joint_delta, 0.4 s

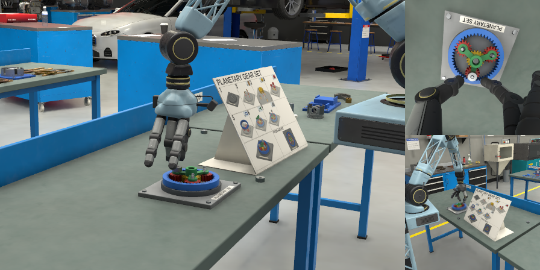R joints -19 36 20 114 -21 34 -55, 549 341 952, 0 0 -100, -32 95 -1, 36, tips 0 -31 176, 30 124 157, 0 29 178, -30 124 157. Torso joints 566. Camera -345 1546 1351, 55 -81 -22, -82 -57 3

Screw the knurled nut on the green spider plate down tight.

R539524551503427497317501t500500500i500500500m500500500r500500500
